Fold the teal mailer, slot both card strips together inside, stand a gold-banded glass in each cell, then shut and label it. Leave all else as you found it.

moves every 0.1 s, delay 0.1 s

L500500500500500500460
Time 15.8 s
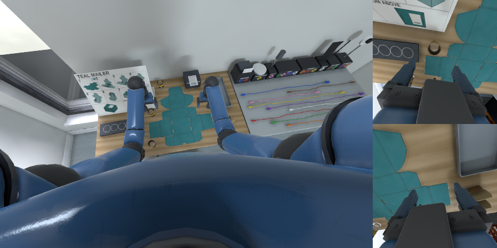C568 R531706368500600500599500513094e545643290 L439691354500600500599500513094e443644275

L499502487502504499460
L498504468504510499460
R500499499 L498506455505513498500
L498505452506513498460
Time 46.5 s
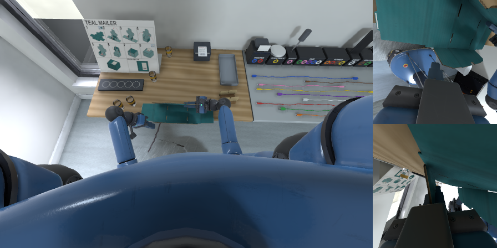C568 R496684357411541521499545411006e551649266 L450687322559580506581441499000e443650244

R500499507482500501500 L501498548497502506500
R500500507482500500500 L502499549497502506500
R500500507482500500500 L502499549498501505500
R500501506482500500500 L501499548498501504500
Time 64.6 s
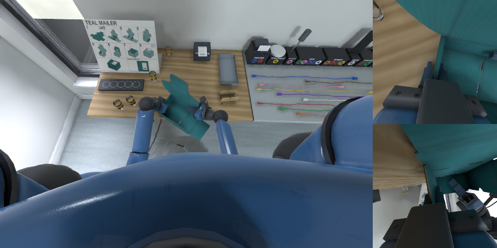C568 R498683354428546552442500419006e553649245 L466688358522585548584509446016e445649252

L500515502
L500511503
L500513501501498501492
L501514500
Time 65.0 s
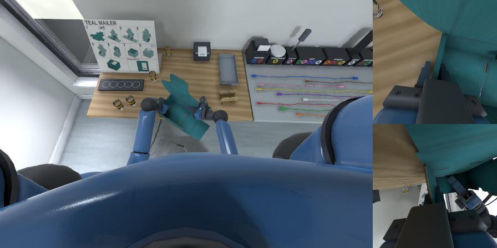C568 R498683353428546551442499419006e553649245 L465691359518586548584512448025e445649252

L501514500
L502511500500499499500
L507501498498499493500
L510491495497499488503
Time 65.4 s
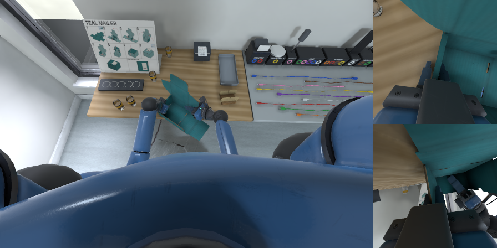C568 R498683354428546552442500419006e553649245 L465692359517587547585512448020e445649253

L507486496504499487500
L502488497512500489500
L497491497515500491500
L497491498516499491497
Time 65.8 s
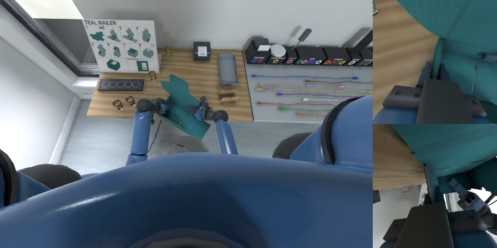C568 R498683353427546551442499419006e553649244 L467688356531581550585500448023e444649247

L499492501516499491500
L500494503514500491500
L500497502509500495500
hold
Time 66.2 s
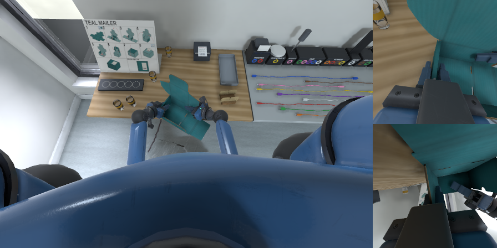C568 R498683353427546551442499419006e553649244 L467684356540563567586500448020e444649237

hold
L500501500500500500493
hold
L501501500500500500496
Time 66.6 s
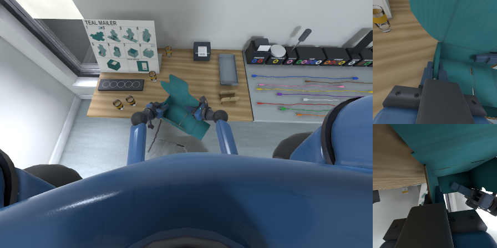C568 R498683353427546551442499419006e553649244 L467684356541560569586500449014e444649236

hold
hold
R499502500500500501512
L501501501500500500500
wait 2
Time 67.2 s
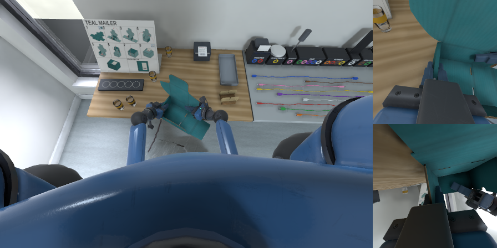C568 R498683353427546551442499419006e553649245 L467684356541560569586500449013e444649236

hold
hold
R507499496498499497500
R518497489495497493500
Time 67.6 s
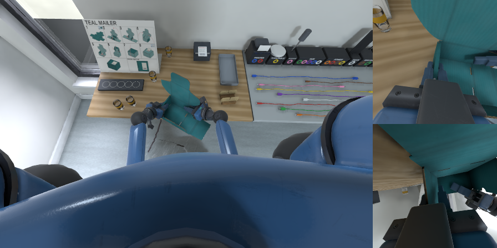C568 R498683353427545551442498418019e553649244 L467684356541560568586500448013e444649236

R526497485493496490500
R528497484493496489500
R526498484492497488500
R524499485492498487500
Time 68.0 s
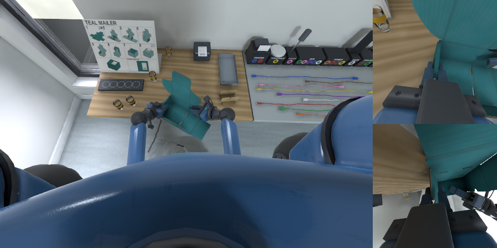C568 R508682347432559543446499416018e552649242 L467684356541560568586500448013e444649236

R524498486492499487500
R524498486492500488500
R517499489499492487481 L500501497500496500500
R508500495512478486500 L501501490500490500500
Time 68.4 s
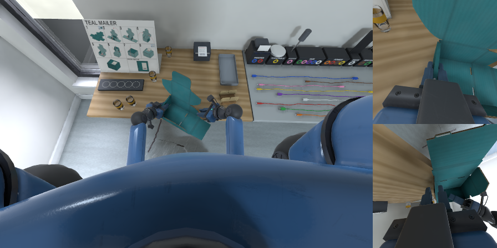C568 R519681341444575534447499415018e551648242 L467684356541560568586500449013e444649236

R502500500521468486500 L502501485500486500500
R500500500523466486500 L503501482500484500500
R499499499523466486500 L503501482500484500500
R499500499523465486500 L503501483500485500500
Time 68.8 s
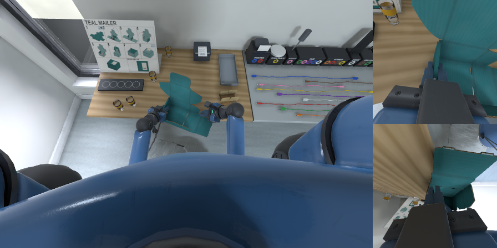C568 R521681340447579532489531405000e551649242 L468684351527560575594500466013e442648227

R500500500523465486500 L504501483500485500500
R500500501523466486500 L505502482500484500500
R500500501523466486500 L505502482500484500500
R500500500523465486500 L504502482500484500500
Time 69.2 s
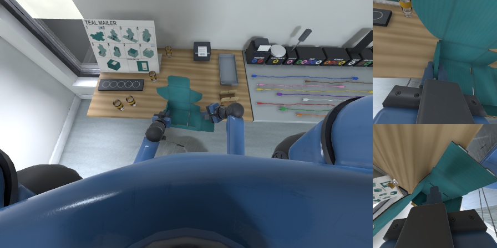C568 R520681339447579532544557431000e551648242 L469684343509560579599501489013e436647221

R500501505517470490500 L505502483499484500500
R500504515506477495500 L506501483499485499500
R500506521499482497500 L505501487500488499500
R500506523497483498500 L502500494500494500500
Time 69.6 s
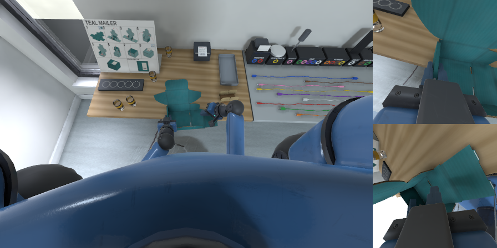C568 R520682343445579526575561473000e551649249 L472684335490560579599500512013e431647224

R499505522497483499500 L500500499
R500505521498484498500
R500505521498484498500
R500505522497483498500
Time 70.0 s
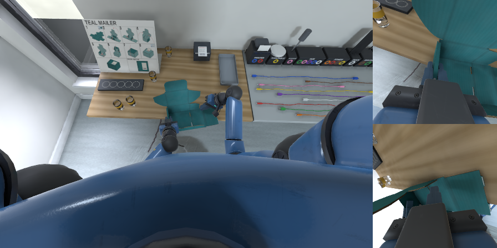C568 R520685352443582508581558491000e551649268 L472684333486560579598500517013e430647225

R500505520497485499500
R499504517498487500500
R496504512498490501500
R491503506499493504500
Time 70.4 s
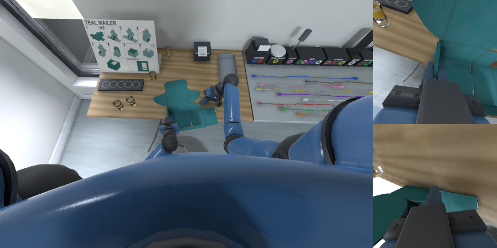C568 R520687361444582491582557509000e551645286 L472684333486560579598500517013e430647225

R484504501499496508500
R475505498497499512500
R476505496497500512500
R488502498
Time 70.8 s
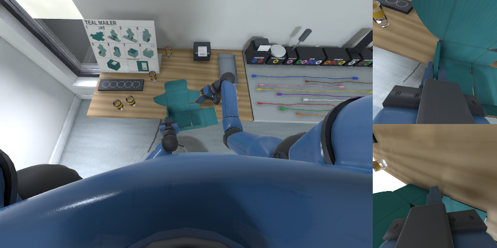C568 R512689362435575484574567512000e551643291 L472684334486560579598500517013e430647225

hold
hold
hold
R508500492501500500500
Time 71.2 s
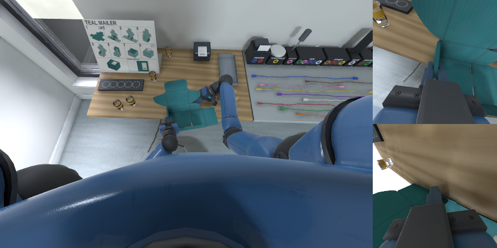C568 R509689361431571484570570511000e551643291 L472684334486560579598500517013e430647225

R514500483502501500500
R512501478502503501500
R506500477503504501500
R498500476504503501500
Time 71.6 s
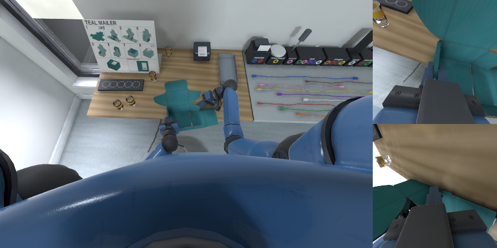C568 R514690354430571488570571511000e552645283 L472684333487560579599500517013e430647225

R492500476504503501500
R486500479504504500500
R481500483504504500500
R477501489505505500500
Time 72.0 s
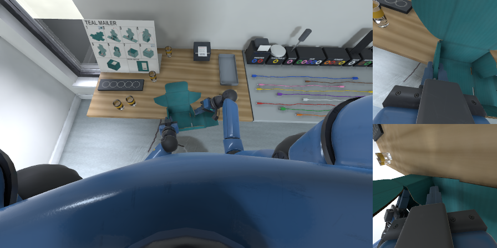C568 R510689345430571497570570512000e551649268 L472684333487560579599500517013e430647225

R475500494506506500500
R476499500507506500500
R477500505507506500500
R479500512506505500500
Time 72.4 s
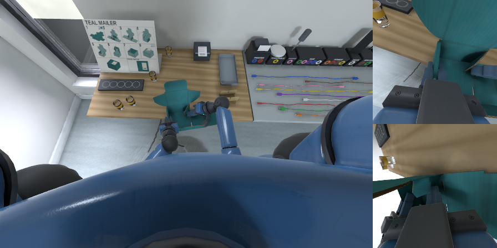C568 R499690343430571510572569512000e551650258 L472684334486560579598500518013e430647225

R483499516505504499500 L501500500
R491499512
R499500503
R512500493497498501500
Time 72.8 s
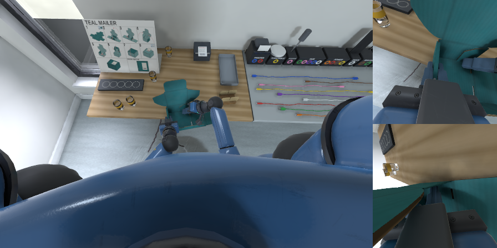C568 R493690347432571517573567513000e550650259 L472684334485560579598500519013e431647225

R522500486494495502500
R524500488493494501500
R522500493494494500500
R522499496495494499500
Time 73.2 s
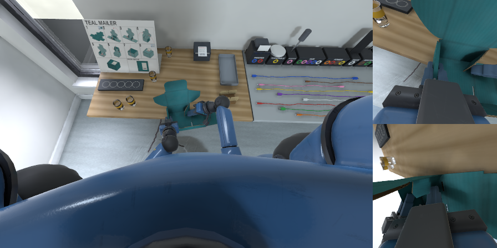C568 R502689343430571507571569512000e550650259 L472684334486560579598500518013e430647225

R524498495495495498500
R528496490497497496500
R530495485499499494500
R525495485500499494500
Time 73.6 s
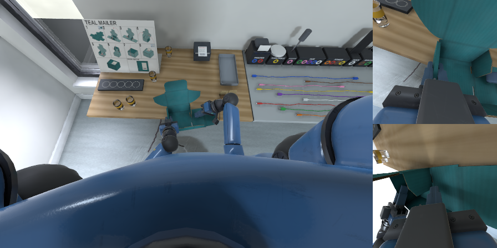C568 R514688340433574499573567512000e551649261 L472684333486560579598500517013e430647225

R519496487500500495500
R520499482501501497500
R524502475502501498500
R520502472503502499500
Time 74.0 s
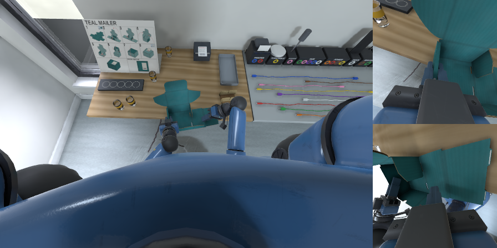C568 R524687332437578500577562513000e551650254 L472684333486560579598500517013e431647225

R512502473503503501500
R505502476503502502500
R500502479502501502500
R494502484501501502500
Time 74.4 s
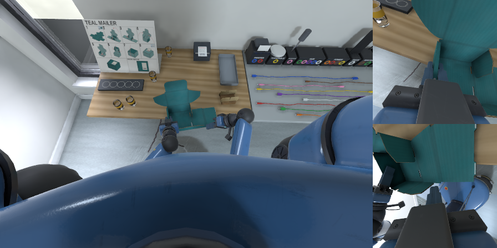C568 R528688321436577506577563513000e547648241 L472684334486560579598500517013e430647225

R490503489501501502500
R493502494500501502500
R498500498
R500500499500500500500
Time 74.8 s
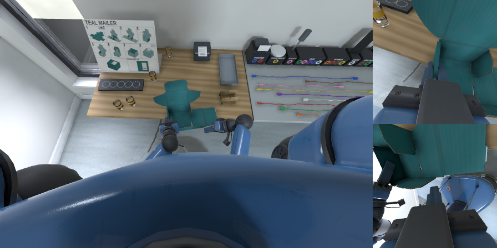C568 R526689317434575508575565513000e546647235 L472684334486560579598500517013e430647225

R500500500
R497500499
R482503494500500503500
R469505491500501506500
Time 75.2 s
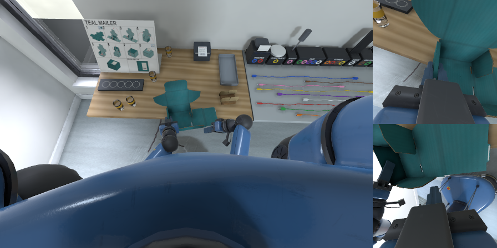C568 R524689316434575508575565513000e546647234 L472684333486560579598500517013e430647225

R482503501500501505500
R502500514
R507499522499499501500
R503500523497498501500
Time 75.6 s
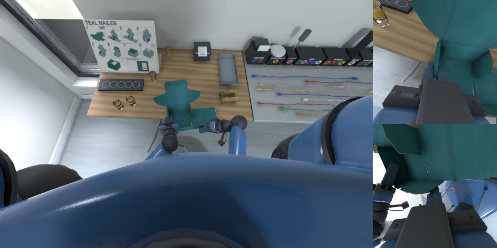C568 R519690318430571508571569512000e547647234 L472684334486560579598500517013e431647225

R498500523497497500500
R494500522497497500500
R488500519497497500500
R483499515497497500500
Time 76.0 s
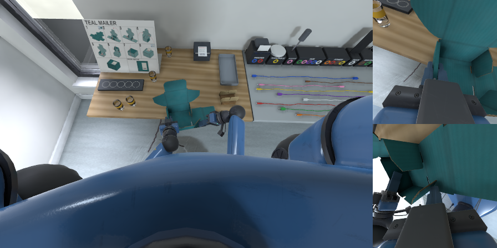C568 R517691328429570501570570512000e550649246 L472684334485560579598500519013e431647225

R480499511496497500500
R478500507496496500500
R477500502496496499500
R478500497496496499500
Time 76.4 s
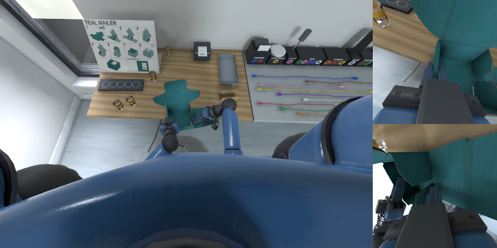C568 R508691332430571492570571512000e551650256 L472684334486560579598500518013e431647225

R480499492496496500500
R482499487496496500500
R486500482497497500500
R490500481498497500500
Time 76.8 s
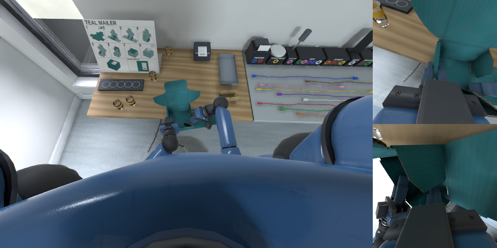C568 R499690328431571484570570512000e551650258 L472684333486560579598500517013e430647225

R495499487
R500500497
R509501511501502500500
R518500523504505501500
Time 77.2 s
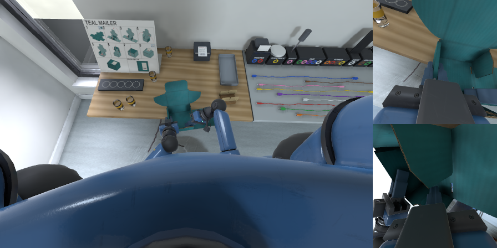C568 R498691324432571482570571512000e551650256 L472684333487560579599500517013e430647225

R524499520505506502500
R528500510504506503500
R531499500503507506500
R534498493502509510500
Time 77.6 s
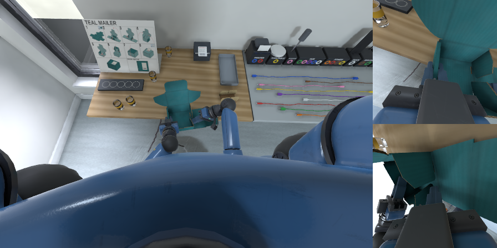C568 R509690331427568493568573510000e551650256 L472684333486560579599500517013e430647225

R536498489500510513500
R538498487499510515500
R539498487499510515500
R538498487500510515500
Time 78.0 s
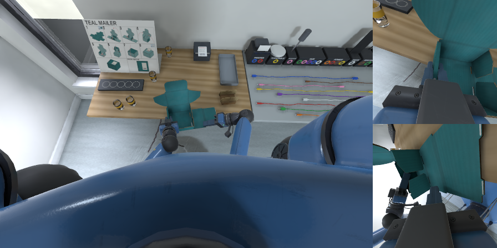C568 R526689327415552505552585501000e549649249 L472684334486560579598500517013e430647225

R533500488500509514500
R526502491499507512500
R517506494500505510500
R508512496501504509500
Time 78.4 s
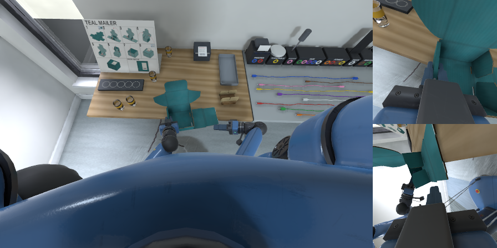C568 R540690322407534517533594495000e547649251 L472684334486560579598500517013e430647225

R500524498501505510500
R495532500502506511500
R496522500502504508500
hold
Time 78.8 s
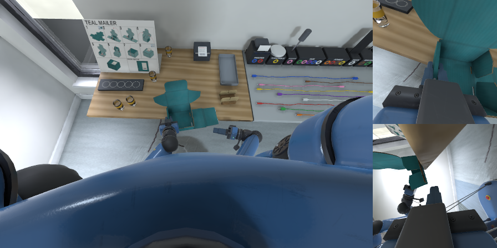C568 R539700321405518525517598496000e549650254 L472684333486560579598500517013e430647225

hold
hold
R498502513499499499500 L499500498497500500500
R497502525499498499500 L499500496494500499500
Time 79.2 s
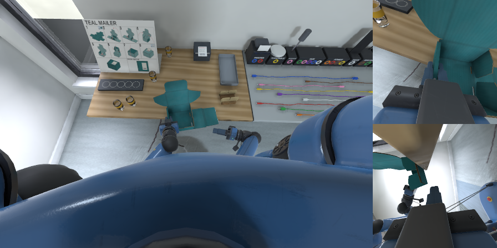C568 R539701322405517525517599496000e550650255 L472684333486561578598500517013e430647225

R498495521501498499500
R500487511502498498500
R500477505504497497500
R498470502505495496510
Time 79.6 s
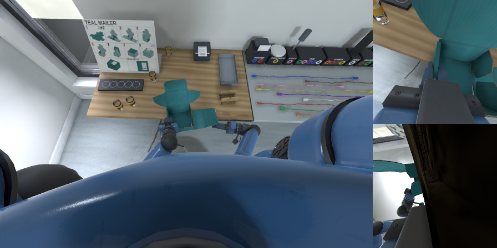C568 R538697330404519522519598499000e553649259 L472684332487564576598500517013e431647225

R494467503503493494507 L500501499499500500500
R491466507501493493518 L500501500
R486471511500496494500 L499501504
R482478514501501494527 L499501509499502501500
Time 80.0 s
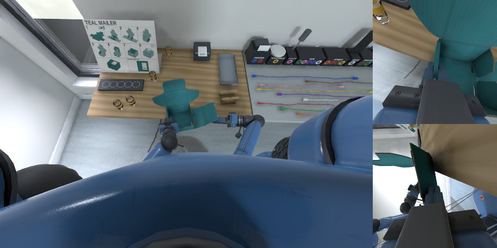C568 R535683332405528514529596505004e551650257 L472684333486564575598499518014e431647225

R479481519502505494500 L498501517500504501500
R478483524502506495517 L496501524500505500500
R479487522502506496500 L496500523500505500500
R480492520502506496511 L497500520500504501500
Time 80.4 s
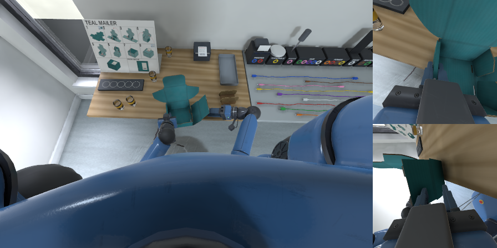C568 R526675341409536520538592505038e550650255 L471684341490564576599499513013e435648227

R476495521502507495500 L497500521500504501500
R472495523503508495509 L496500523500504500500
R471495524503508495500 L496500523500504500500
R472495525502508494503 L497500522500504500500
